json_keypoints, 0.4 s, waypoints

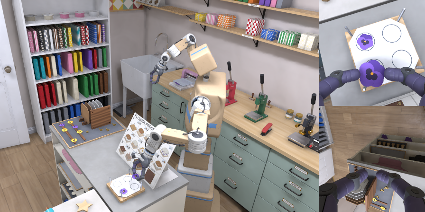R 419 -205 1192, 42 -8 -90, -68 63 -37, 12, tips 0 -14 146, 0 14 146. L 321 590 964, 39 26 -88, 56 -83 0, 32, tips 0 25 130, 0 -24 131. Base. Camera 7 1692 2031, 16 -87 -48, -98 -21 5
{"right": {"points": [368.8, -196.0, 1300.3, 430.0, -215.2, 1197.6, 408.3, -195.1, 1185.8], "thumb": [0.0, -14.3, 145.8], "index": [0.0, 14.1, 146.4]}, "left": {"points": [274.2, 558.9, 1069.8, 335.2, 568.8, 963.7, 306.3, 611.9, 963.7], "thumb": [0.0, 24.9, 129.7], "index": [0.0, -23.6, 131.2]}, "base": [0.0, 0.0, 0.000]}

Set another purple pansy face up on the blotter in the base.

{"right": {"points": [369.2, -196.4, 1300.1, 430.3, -215.6, 1197.4, 408.5, -195.5, 1185.6], "thumb": [0.0, -13.8, 145.8], "index": [0.0, 14.5, 146.4]}, "left": {"points": [276.2, 558.9, 1050.4, 333.2, 574.8, 944.4, 312.4, 605.8, 944.4], "thumb": [0.0, 20.5, 127.5], "index": [0.0, -16.5, 128.1]}, "base": [-0.2, 0.1, 0.000]}
